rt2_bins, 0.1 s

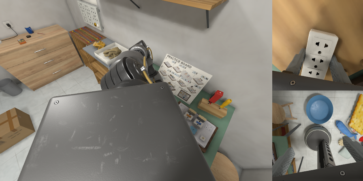R 310 -400 545, 0 0 -100, -64 -77 0, 110. L 277 474 27, 0 0 -100, 97 -24 0, 52. Base. Head 80 52. Camera 63 74 823, 11 60 -79, 98 -17 0

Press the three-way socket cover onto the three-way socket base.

0 128 128 128 128 128 128 0 129 127 137 128 128 128 156 128 128 128 128 128
